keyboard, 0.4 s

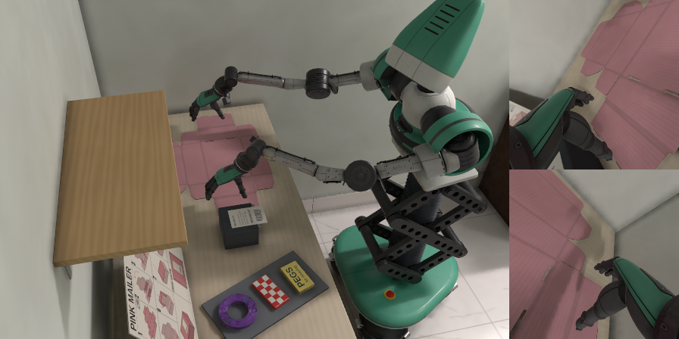R -185 1229 1660, 2 99 16, -100 3 -3, 96, tips 15 -12 123, 21 106 124, 4 106 125, -13 107 122, -28 104 102. L -90 1232 1229, 2 99 -13, 99 -4 -13, 96, tips 15 12 123, 21 -106 124, 4 -106 125, -13 -107 122, -28 -104 102. Base. Camera 1285, 0 67 74, 100 0 0

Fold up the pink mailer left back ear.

R> d1 f39 w2 L> a6 f33 w4
